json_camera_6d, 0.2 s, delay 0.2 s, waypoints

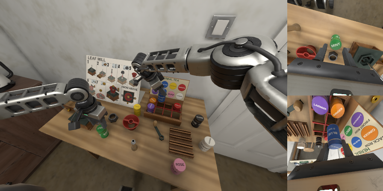R 104 -25 526, 56 52 65, -21 -67 72, 40. L -209 135 450, 0 73 68, -95 -21 23, 49. Base. Head 9 43. Camera 514, 0 -73 -68
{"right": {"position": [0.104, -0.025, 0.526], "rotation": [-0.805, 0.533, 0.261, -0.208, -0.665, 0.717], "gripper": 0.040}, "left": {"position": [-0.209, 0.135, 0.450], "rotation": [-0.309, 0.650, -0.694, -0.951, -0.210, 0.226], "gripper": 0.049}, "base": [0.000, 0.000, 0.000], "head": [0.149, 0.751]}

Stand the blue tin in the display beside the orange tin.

{"right": {"position": [0.104, -0.019, 0.535], "rotation": [-0.806, 0.531, 0.261, -0.209, -0.668, 0.714], "gripper": 0.031}, "left": {"position": [-0.209, 0.134, 0.449], "rotation": [-0.300, 0.652, -0.697, -0.954, -0.204, 0.220], "gripper": 0.049}, "base": [-0.001, 0.000, 0.000], "head": [0.152, 0.750]}
